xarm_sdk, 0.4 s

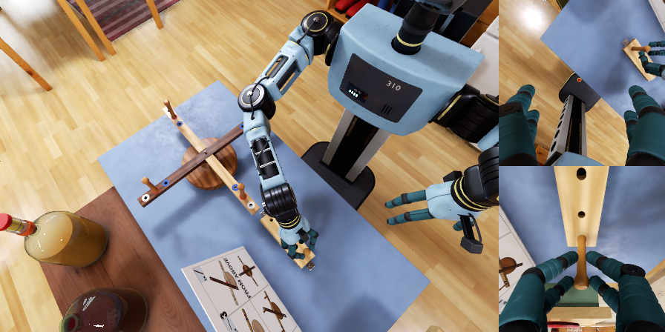R 538 109 105, 7 49 -87, -99 13 0, 8, tips 19 -12 131, 19 12 131, -19 18 132, -19 -19 131. L 361 259 341, 0 0 -100, 60 -80 0, 112, tips 19 66 131, 19 -66 131, -19 -66 131, -19 66 131. Base. Camera 698 104 910, -28 -32 -90, -67 74 -5
right.set_servo_cartesian([538.0, 109.3, 105.3, -179.8, 29.7, -97.4])
right.set_gripper_position(61)
right.move_thumb(18.5, -11.7, 131.3)
right.move_index(18.6, 12.5, 131.1)
right.move_middle(-18.6, 17.6, 131.6)
right.move_ring(-18.6, -18.8, 131.1)
left.set_servo_cartesian([360.9, 259.0, 340.7, 179.9, 0.2, 36.7])
left.set_gripper_position(850)
left.move_thumb(18.6, 66.1, 131.0)
left.move_index(18.6, -66.1, 131.0)
left.move_middle(-18.6, -66.1, 131.0)
left.move_ring(-18.6, 66.1, 131.0)
base.move(0.0, 0.0, 0.0)

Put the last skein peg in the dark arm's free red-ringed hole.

right.set_servo_cartesian([538.1, 109.4, 105.2, -179.8, 29.7, -97.4])
right.set_gripper_position(0)
right.move_thumb(18.5, -5.3, 131.3)
right.move_index(18.6, 5.1, 130.6)
right.move_middle(-18.6, 16.1, 130.6)
right.move_ring(-18.6, -17.0, 130.5)
left.set_servo_cartesian([360.9, 258.9, 340.8, 179.9, 0.2, 36.7])
base.move(-0.1, 0.1, 0.0)
